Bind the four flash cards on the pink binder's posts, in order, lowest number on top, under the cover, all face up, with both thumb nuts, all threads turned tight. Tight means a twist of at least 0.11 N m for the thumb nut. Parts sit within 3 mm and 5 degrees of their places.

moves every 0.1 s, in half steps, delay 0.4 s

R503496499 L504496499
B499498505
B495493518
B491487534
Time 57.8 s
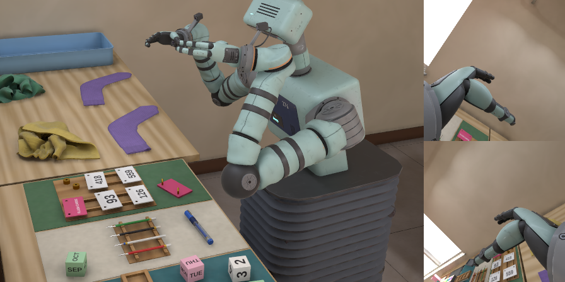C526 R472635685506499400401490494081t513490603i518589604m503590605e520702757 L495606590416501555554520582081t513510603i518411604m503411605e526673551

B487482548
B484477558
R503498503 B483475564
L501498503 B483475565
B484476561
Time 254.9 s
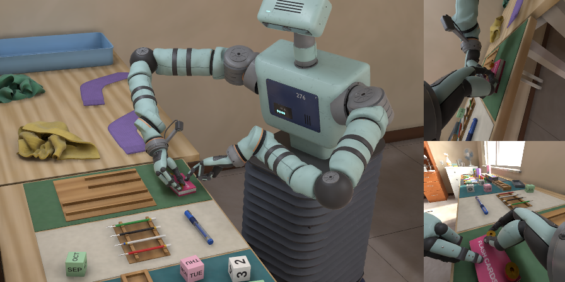C526 R487711606565571475465499406004t514526604i514549606m506537554e453657706 L504715612470593479595527484000t528435579i524407601m505466553e581681555

R493498508499552502500t501523487i506473481 Li499530506
R495498509498538499500t499521488 Li498530506
R493498508t499521487i506472481 Li498531506
Rt497523486
Rt491495504i499507504m499499510 Li498530505
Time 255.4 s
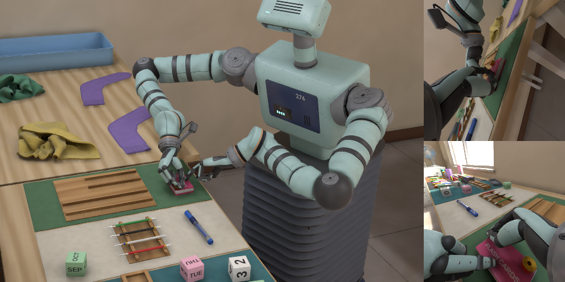C526 R488712605552571453433500426000t519539600i515539602m506538552e454667712 L504716612470593479595527483000t528435579i526405601m505466553e580681555

Rt489496504i498508504
R498500499t489495505
Rt490501502 Li498531505
Rt491503499i500501500
Rt490498500i499506502
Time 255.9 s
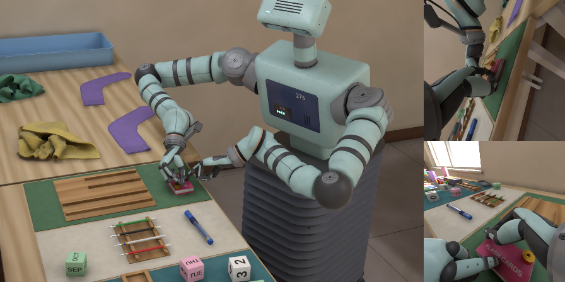C526 R488711606547570447425499434000t524538601i516533601m505537557e456672713 L504715612470593479595527483000t528435579i525406601m505466553e580681555

Rt493496500i498507502
Rt493493501i497511503 Li499532505
Rt493486501i497519504
Rt492481501i496525503
Rt493482501i496527503 Li498532504
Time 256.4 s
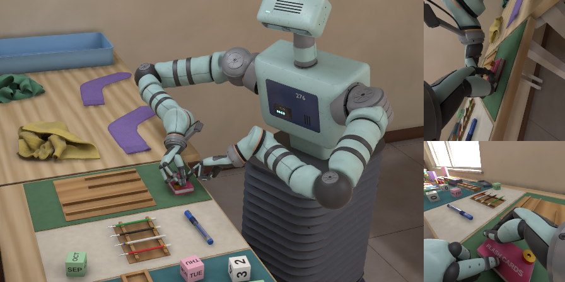C526 R488710606547570447425500434000t523536604i515536603m505537562e456672713 L504715612470593479595527483000t528435579i524406601m505466553e580681555

Rt496491499i497525501
Rt497497500i498512500 Li498533504
Ri499502500
Ri500497500 Li498532503
hold
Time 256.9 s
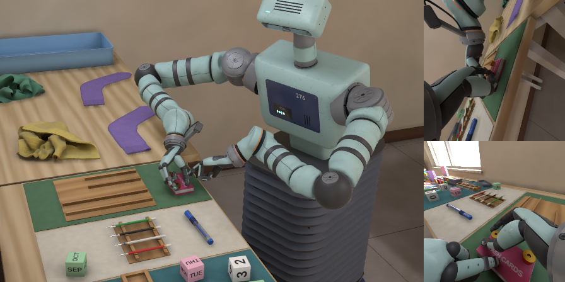C526 R487711606546571447425500434017t516518605i512559606m505537562e456672713 L504715612470593479595527483000t528435579i525406602m505466553e580681555

R500500500t499501500
R500496500
R500490500t498501500
R501478498 Li498532504
R501466498
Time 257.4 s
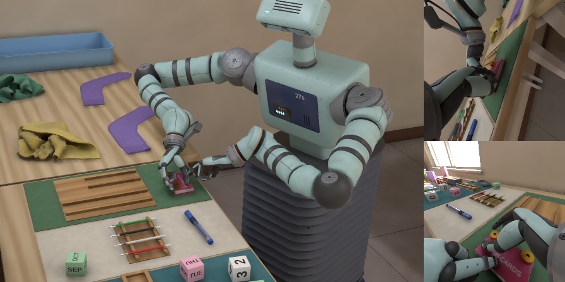C526 R487711606546571447425500434021t514517605i511564605m505537562e456672713 L504715612470593479595527483000t528435579i524407602m505466553e580681555

R503472499
Li498533504
R501496498
hold
hold
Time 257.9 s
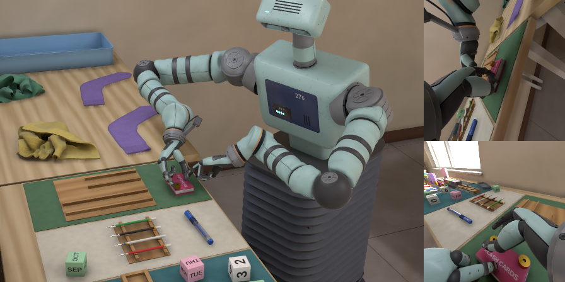C526 R487706606546571446425499434020t512518605i512564605m505537562e455669713 L504715612470593479595527483000t528435579i524407602m505466553e580681555

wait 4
R498500499500482500500t501501500i499500500
R496500499502464501500t501508498i500493499m500500499
R494498498502462501500t500501500i499499500m500500501 Li498532504
R497498497500464500500t500506499i500494499m501500500e493442483
R499500497501462498500t500497501i499501501m500500501
R492500497500464500500
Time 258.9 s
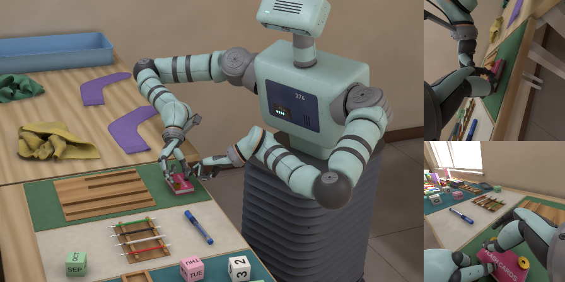C526 R487705606549571449429500430019t512518605i511564605m505537562e455667713 L504715612470593479595527483000t528435579i524407602m505466553e580681555

R489502496499470502500e499474478 Li499532504
R495504496499470502500t500498500e498524487
R501506498500470500500
R503512499501476498500
R503514499500486500500
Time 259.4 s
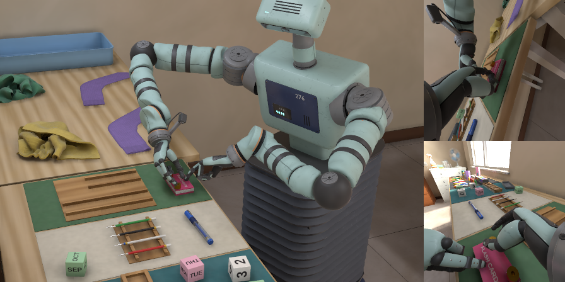C526 R486706607564571470457500409016t513521604i512562606m505536562e453651709 L504715612470593479595527483000t528435579i524408602m505466553e580681555

R502516501500494500500
R500512500
R501508498
R503504499
hold
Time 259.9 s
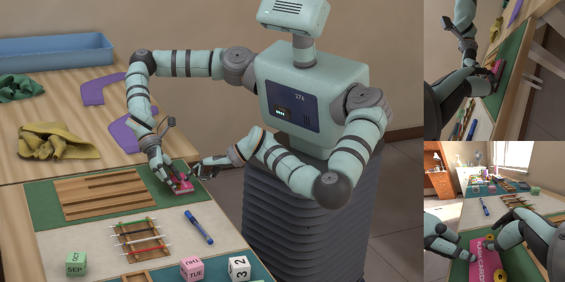C526 R485709607569571485479500402018t513519604i511562606m505536562e453659706 L504715612470593479595527483000t528435579i524408602m505466553e580681555

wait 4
Rt499499500
hold
hold
Rt498499500
R501500498500498500500t499504500i500492499
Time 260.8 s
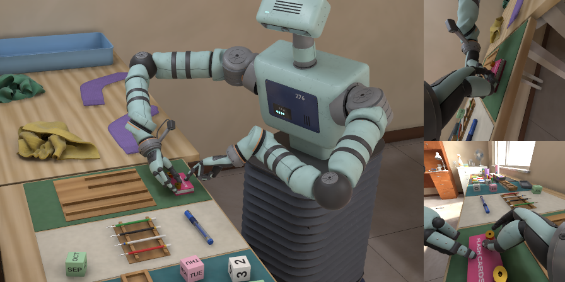C526 R485711607569571485479500402018t513519604i511562606m505536562e453660706 L504715612470593479595527483000t528435579i524408602m505466553e580681555

hold
R501502498500498500500i499493500
R501500498500498500500t499504500i499495500
Rt498504500i499495500 Li499531504
Rt498504500i500493500
Rt498505500
Rt500512497i502486495m500500499
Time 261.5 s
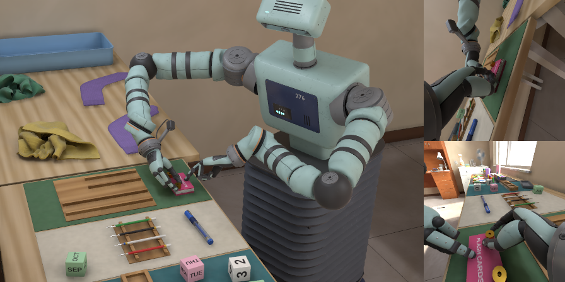C526 R485711607569571486481500402011t514522605i512555606m505536562e453661706 L504715612470593479595527483000t528435579i524408602m505466553e580681555

Rt501525489i505474486m500500497
Rt503536480i508464476
Rm500500497
Rt503534483i507464478m500500497
R500500500500508500500
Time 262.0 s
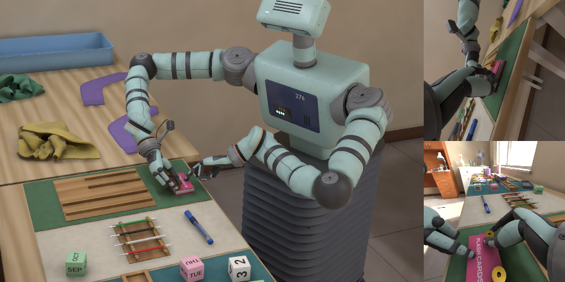C526 R485711607569571487481500402006t514525605i513551606m505537562e453661706 L504715612470593479595527483000t528435579i524408602m505466553e580681555

R499500502502526501500t504535481i508463476m500500497
R499502502501534503500
R505500504500528500500m500500497e500446494
R507502504501520498500e503520518
R499500504500522500500e504566537
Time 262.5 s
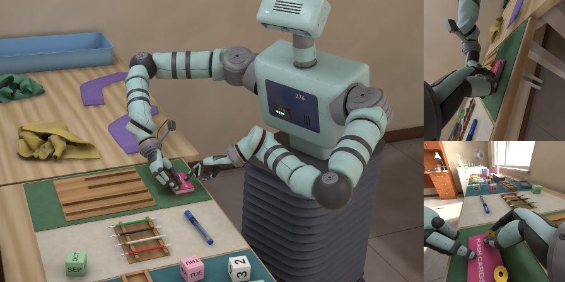C526 R485711607569571483476500403005t514526604i514550606m505537557e453661706 L504715612470593479595527483000t528435579i524408602m505466553e580681555

R491500508499530502500t503530483i508466477m500501498
R495500509500536500500t499520488i506473482
R495498509500534500500 Li497533505
R493496508498520499500t492493505i498508503m500499509
Rt491495505
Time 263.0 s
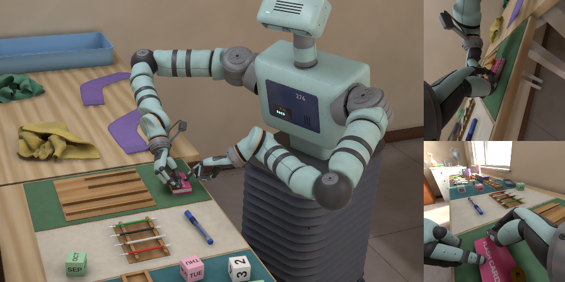C526 R486712606562571467453500412000t519540599i515540602m505537554e453659710 L504715612470593479595527483000t528435579i525406601m505466553e580681555

R495500503500502500500i498510503 Li498533504
Rt494503499i501496499 Li499533504
R498502499500500500500t498520490i504480491m500500499 L499500497500500500500
Rt502531480i506469480m500500497 Li499534504
Rt503532478i507471478 Li498529502
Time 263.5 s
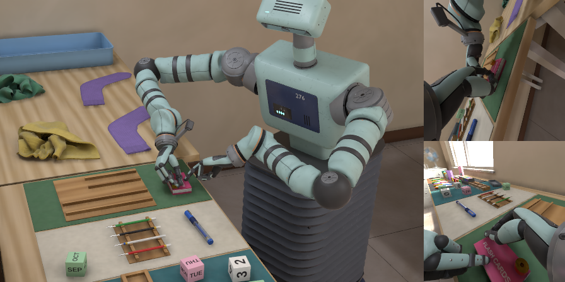C526 R486710607555570455438499422000t519536604i514543604m505536561e455668715 L504715612470593479595527483000t528435579i523406602m505466553e580681555

Rm500500497 Li498524501
Rt498526481i506474480m500500497 Li498521500
R502498501t496518487i504481487 Li498519500
Rt494508495i501491494m500500497 Li498518500
Rt493500500i500497498 Li499514501
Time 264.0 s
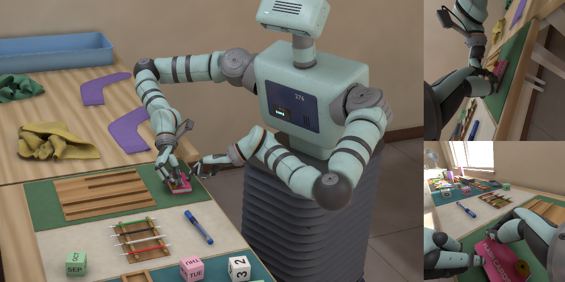C526 R486710607555570455438499422000t522541601i515538603m505537559e455668715 L503714612467592480594530483000t528435579i524418605m505466553e581682555

Rt492494504i498505502m500500498 Li500513501
Rt491490505i495509504m500500498 Li500511502
Rt492489505i494510504 Li500510502
Rt493483504i495516504m500500502 Li500509502
Rt493476504i495523504m500500506 Li500509501
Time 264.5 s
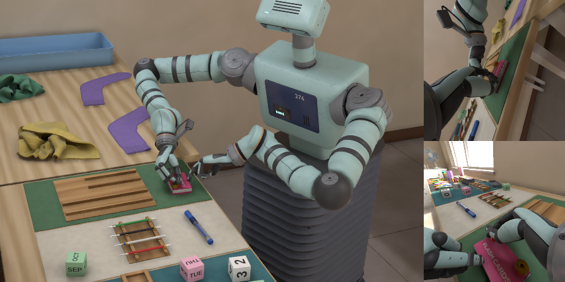C526 R486710607555570455438499422000t526544599i518535601m505537555e455668715 L503714612467592480594530483000t528435579i523419605m505466553e581682555

Rt494475503i494525503 Li501508501
Rt495485500i495521501 Li501507501
Rt497494500i497509500m500500502
Ri498502500m500500502 Li501505501
R500498500t498500500i499498499 Li501504501
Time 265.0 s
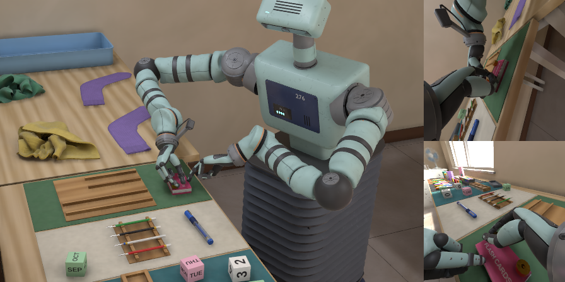C526 R486710607555570455438499422006t519526604i513553606m505536558e455668715 L504714612468592479594529483000t528435579i523417605m505466553e581682555

Rt499501500m500500502 Li502503500
Rt499501500 Li502502500
R500496500t499501500i499499500 Li502502500
R499492502t499501500 Li501504501
R499484502 Li502503501
R502470501 Li502502501
R502468501 Li502501501
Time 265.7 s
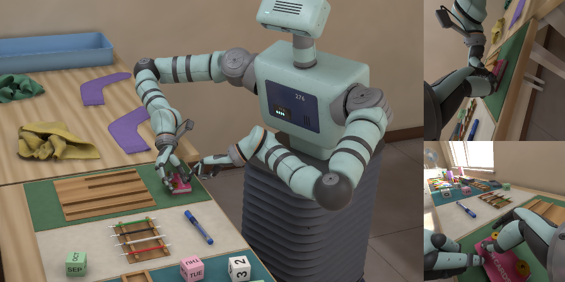C526 R486710607555570455438499422021t514516604i511564605m505536562e455668715 L504714612468592479594529483000t528435579i523415604m505466553e581682555

R500482500 Li502500500
R500494500 Li502500500
Rt499501500 Li502500500
R502498501 Li502498500
Li502498500
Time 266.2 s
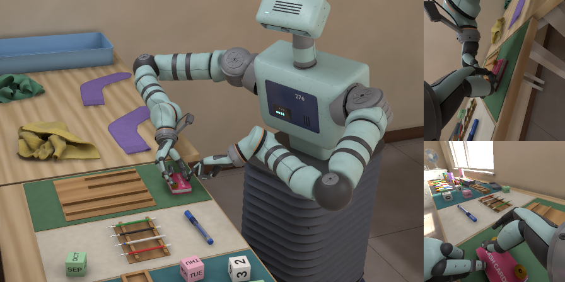C526 R486705607555570455438499422020t513517604i511564606m505536562e455664715 L504715612468593479594529483000t528435579i524412604m505466553e581682555

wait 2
Li501498499
Li501499499
Li501499499
Li501499499
Li501500500
Li501501500
hold
R501496503 Li500502500
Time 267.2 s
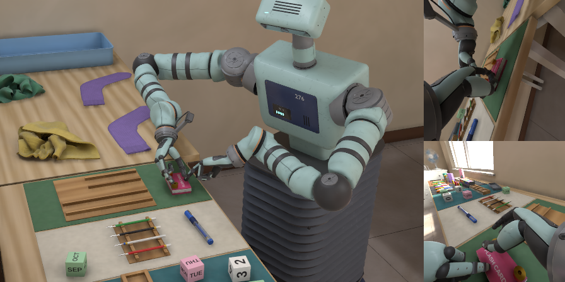C526 R486704607555570455438499422020t513518604i511564606m505536562e455664715 L504715612469593479595528483000t528435579i525407602m505466553e580682555

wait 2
Li500502501
hold
L502498501
L502484501
L502470501i501503501
L501472498501504498500i500501501
L499484496501508498500i500499500
L497492491499510497500
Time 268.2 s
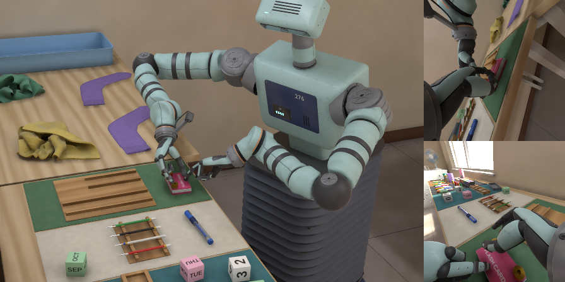C526 R486704607555570455438499422020t513518604i511564606m505536562e455664715 L503715612469593479595527483000t528435579i524407601m505466553e580681555

L496494486499514497500
L497500489499522497500
L499508489497526495500
L500510494497522495500
L501506498501514498500
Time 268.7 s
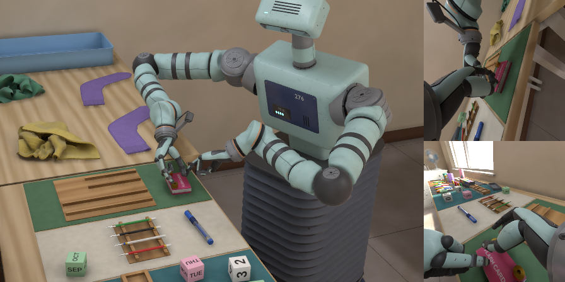C526 R486704607555570455438499422020t513518604i511564606m505536562e455664715 L503711611470593480594525478000t528435579i525408602m505466553e580677553

L503504499500508500500
L503504499500506500500
L502502501500504500500
L502502501500504500500
L501506503
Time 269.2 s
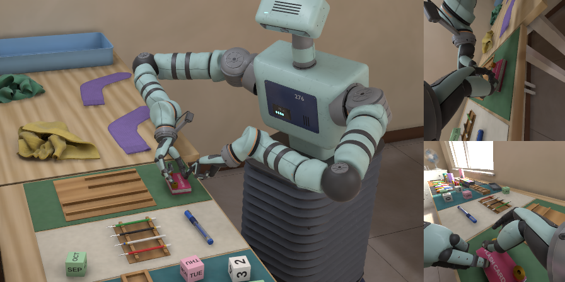C526 R486704607555570455438499422020t513518604i511564606m505536562e455664715 L502713609470594485589522461000t528435579i525408602m505466553e584672550

L504510501
L504512501
L502514501499500497500
L500518500
L500520500
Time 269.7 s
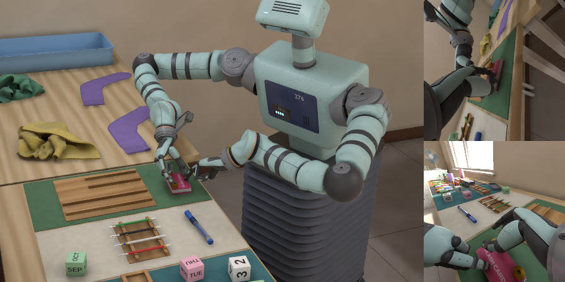C526 R486704607555570455438499422020t513518604i511564606m505536562e455664715 L502714609469594486588522457000t528435579i524408602m505466553e585672550

L498518499
L496516501i502509504
Li502510505
L497514501i503511505
R499498502500498500500t500501500i499499500
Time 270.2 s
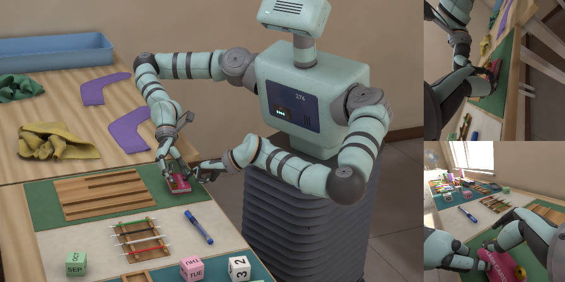C526 R486704607555570455438499422020t513518604i511564606m505536562e455664715 L502716609468594487587524457000t528435579i522401599m505466553e586675550

R497498501500488500500t500505499i499494499 Li503513505
R493500502503474499500t500501500i499499500 L497516501
R489500501503466499500 L497518501i504514505
R484498499500464500500e496472480 L498520499i504515505
R484500499499462502500e499516485 Li504516505
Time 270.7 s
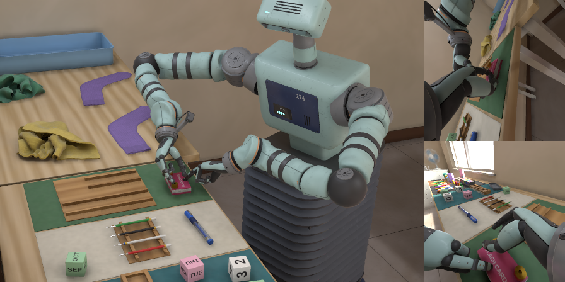C526 R486704607556570456438499421019t513518604i511564606m505536562e455664715 L502716609467593487587525457000t528435579i522401599m505466553e587676550

R490506499500462500500 L498520499
R494512500498468499500 Li505516505
R497518501498480499500 Li505517506
R499518502500490500500 Li505519506
R499516502 Li505520507
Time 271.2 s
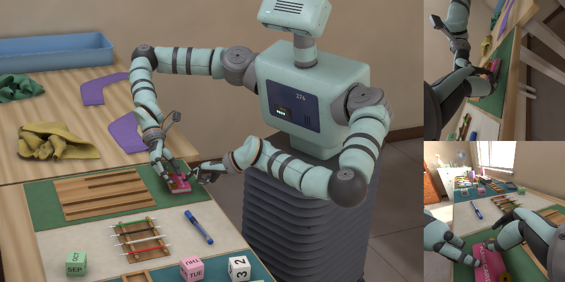C526 R484705607566571475465500406018t513520604i511563606m505536562e453657711 L502716609466593488586526457000t528435579i521401599m505466553e587676550

R497512501 L497518501i505521507
R499506502 Li505522507
Li505523507
R500500500 Li505524507
Rt500499500 Li505525507
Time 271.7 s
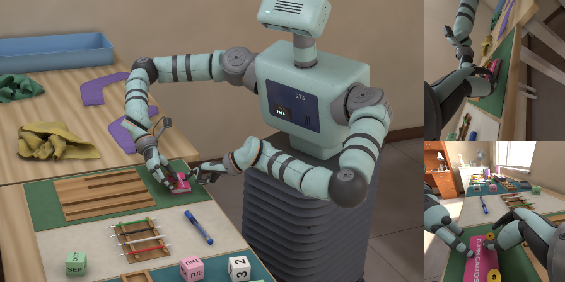C526 R483710608569571487481500402018t513519604i511563606m505536562e454666709 L502717609466593488586526457000t528435579i522401598m505466553e588676550

Li505526507
Li505526507
Li505528507
Li505529507
R499498502500496500500t499504500i498494500 Li505530506
R498498499498488499500 Li504530506
R498498499498486499500i499493499 Li504531506
Rt500504500i499492499 Li503532506
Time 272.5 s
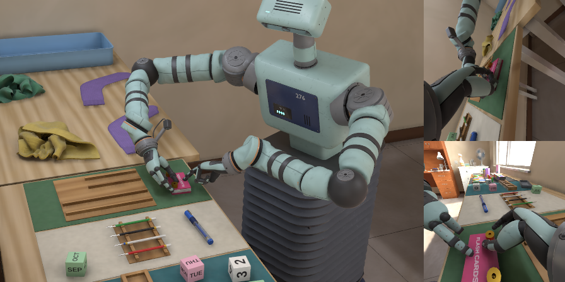C526 R483711608569571487481500402018t513519604i511563606m505536562e454666708 L502716609465593488587527458000t528435579i523403600m505466553e587676550

R500498500500498500500 Li503532506
Rt499503500 L502524501i503533506
Rt499504500i499495500
Rt499503499i499496499 Li502534506
Rt500509497i501489496m500500498 Li502535505
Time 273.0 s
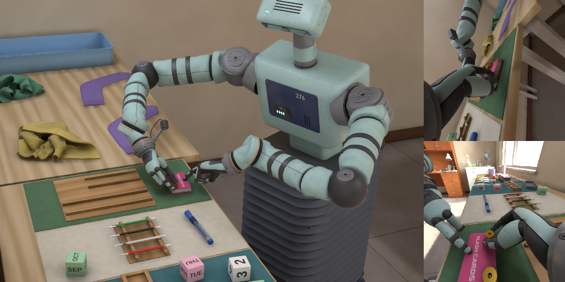C526 R483711608570571491488500401009t514524604i512555606m505536562e454668707 L502716609465593488587527458000t528435579i524404600m505466553e587676550

R500500500t501515495i502484493m500500497 Li502536505
R499500502500510500500t500508497i501490496 Li501536505
R499500504502532501500t500508498m500500497 Li501537505
R498500506502542501500t500510497i501488496
R498500506500540500500t501513496i502486495m500500497
R498500506500534500500t501514496i503482494
R500502506500532500500t501516495i503480493m500500497
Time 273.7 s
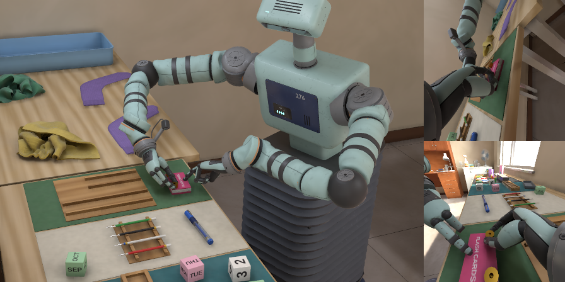C526 R483711608570571487482500402006t514525604i513552605m505537559e454668708 L502716609465593489587527458000t528435579i525404601m505466553e587677550

R502502507500540500500t502518493i504478491
R500500506500544500500t502519493i504477490m500500498 Li500537505
R496500505498532499500t502517494m500501498
hold
R496498501 Li500538504
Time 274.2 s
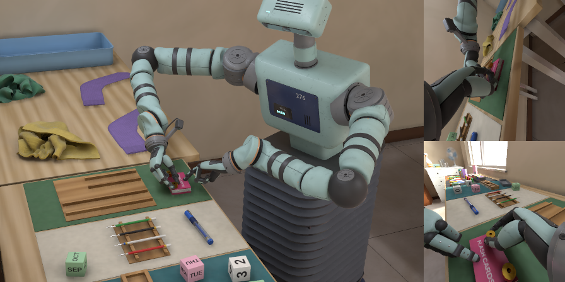C526 R483711608561571465450500413005t513527604i513553606m506537555e454657712 L502716609465593489587527458000t528435579i525404601m505466553e587677550

hold
Rt501513496i500484494
Rt500504499i499496499
Rt500499500i500501500
Rt500499500i501501500
Rt500499500i501501500
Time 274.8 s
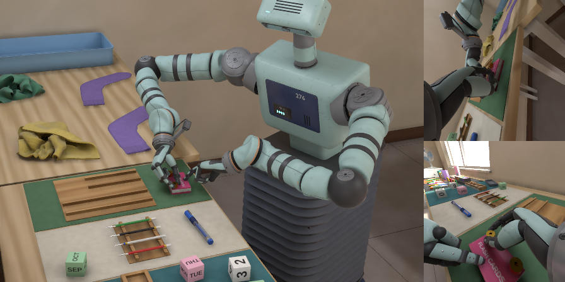C526 R483711608554570454435500424005t514527604i516551606m506538553e455667717 L502716609465593489586527458000t528435579i525405601m505466553e587676550

Rt500498500i501502500
Rt500497500i501504500
Rt500497499
Ri499503500m500499502
Rt499500500i497502499m500499505
Rt499500501m500499506
Rt499500501i497500500m500500505
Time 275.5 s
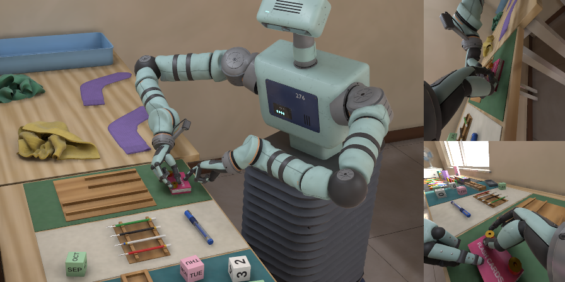C526 R483711608554570454435500424011t514523604i517555606m506538553e455667717 L502716609465593489586527458000t528435579i525406601m505466553e587676550

Rm500500504
Ri499500500 Li499536504
Rt499499500
R500500500500496500500
R501500498502488501500
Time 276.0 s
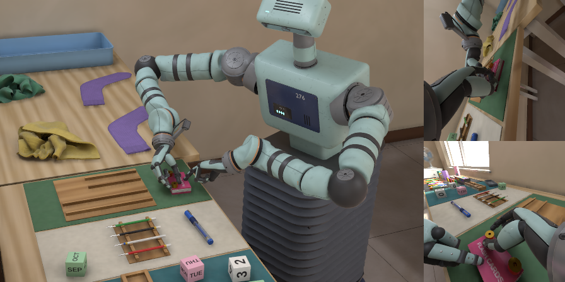C526 R483711608554570454435500424013t513521604i514558605m506536559e455667717 L502716609465593489586527458000t528435579i525406601m505466553e588676550

R499500497502480501500
R499500497500472500500
R499500497500472500500t498499500
R497500497500476500500
R495500496499476502500t497499501
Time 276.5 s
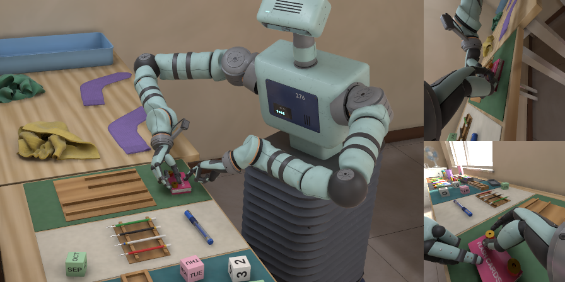C526 R483711608557571458440500420013t514521604i513558605m506536561e455665716 L502716609465593489586527458000t528435579i525406601m505466553e588676550

R496500494499472502500
R499500496502462501500t496499500
R501500496500456500500
R501498496498464499500
R501498498498478499500t495499500
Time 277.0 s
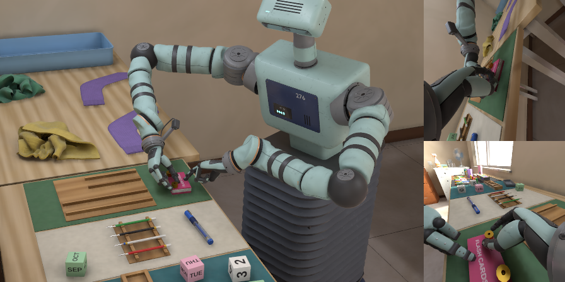C526 R482711608565571472461500408014t515521605i513558605m506536561e453654710 L502716609465593489586527458000t528435579i525406601m505466553e587676550

R502500501500490500500
R502500501500496500500
hold
R500502500t498499500
Rt498499499 Li499536504
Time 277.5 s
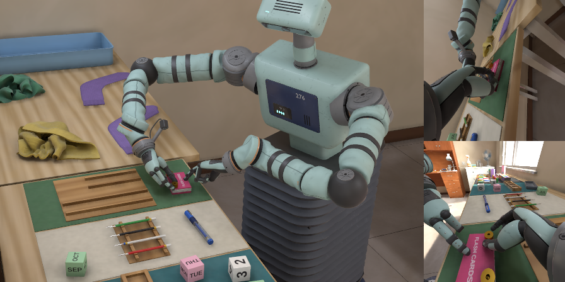C526 R482711608570571492489499401014t512521605i513558605m506536561e453665706 L502716609465593489586527458000t528435579i525406601m505466553e588676550

hold
hold
Rt498500500
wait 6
Rt499500500
hold
hold
Rt499500501
hold
hold
hold
Li498536504
hold
hold
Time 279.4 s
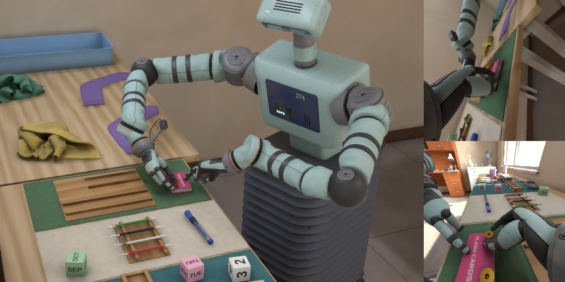C526 R482711608570571493490500400014t513521605i513558605m506536561e454666706 L502716609465593489586527457000t528435579i525406601m505466553e588676550

R501502503502520501500t498499499
R503504505502538501500e496460524
R503502505498528499500
hold
Li500536504
Rt498498500
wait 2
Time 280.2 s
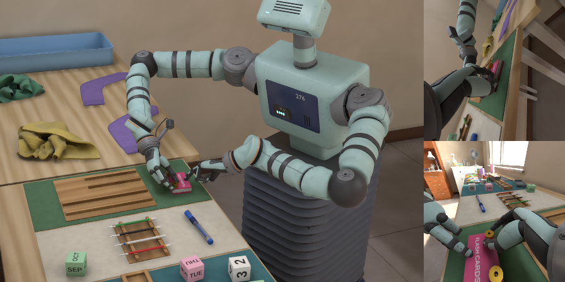C526 R483711608568571481473500404013t513522604i513558605m506536561e453660709 L502716609465593489586527457000t528435579i524406601m505466553e587677550

hold
Rt497498501
Rt499502501i500495500m500500501
Rt499503501
Rt499504500i500494500 Li500535504
R503502499t499505500i500494500
Rt499506500i500498500
Rt499501499i501497499
Rt500513496i503485495m500500499
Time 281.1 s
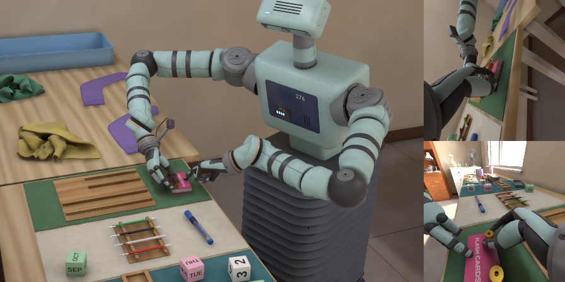C526 R483711608568571480472500404010t514523605i513554606m506536562e453660709 L502716609465593489586527457000t528435579i524406601m505466553e587677550

Rt501526489i505472487m500500497
Rt503536481i507463478
Ri507465478m500500497 Li499534505
Rt503534482i506467480m500500497
Rt502528487i505472486
Rt503531485i506469483m500500497
Rt504534482i507466480
Rt504535480i507465478m500500497
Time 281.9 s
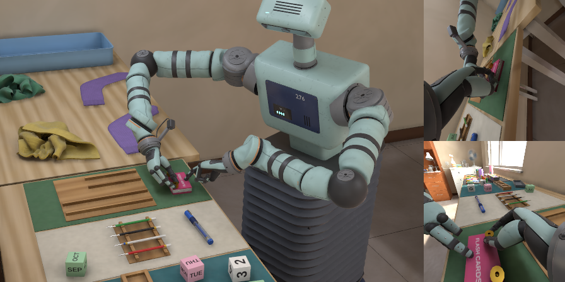C526 R483711608568571480472499404004t514527604i513550605m506537558e453660709 L502716609465593489586527457000t528435579i524406601m505466553e587677550

Li499535504
hold
Rt504535481m500501498
R498500499502504501500
R499502502502514501500
R499502502502522501500t504534482i507467480 Li499535504
R499502502502524501500
R499502502500522500500t505535481i507465478
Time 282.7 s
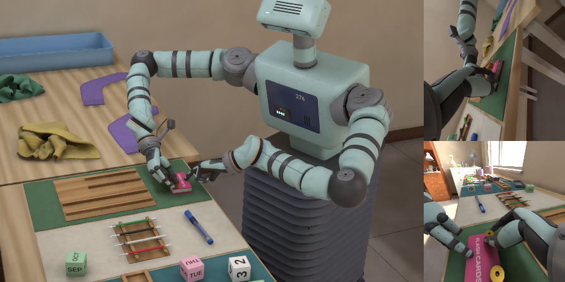C526 R483711608568571480472499404004t514527604i514551605m506537554e453660709 L502716609465593489586527457000t528435579i524406601m505466553e587677550

R503502503501520498500
R504502501501522498500 Li499536504
R501502503500526500500
R501502503500526500500
R500502500500516500500
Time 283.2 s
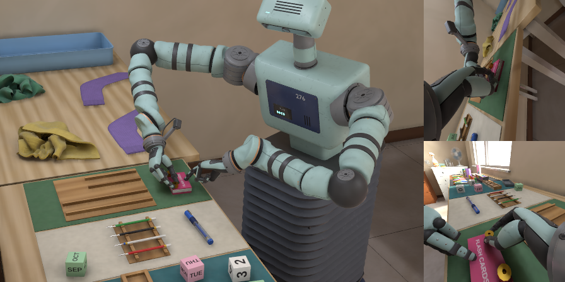C526 R483711608563571468455500410005t514527604i513550605m506538552e453649708 L502716609465593489586527457000t528435579i524406601m505466553e587677550

R500500500
R500500500500502500500
Rt504530485i506470483
Rt503523490i504476489m500501499
Rt502515495i502484494
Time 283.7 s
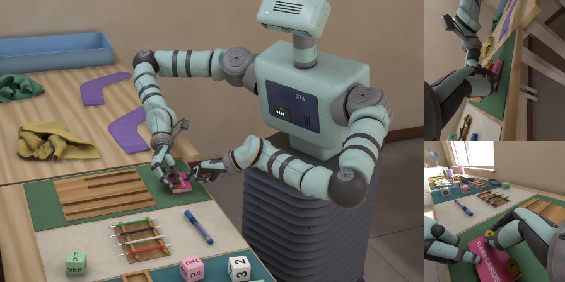C526 R483711609556571457439500421005t514527604i514550605m506538552e454662715 L502716609465593489586528457000t528435579i524406601m505466553e587677550

Rt501506498i501494498m500500499
Rt499500500i501500500m500499501
Rt500499500i501501500
Rt500499500i500501500
Rt500498500i500501500
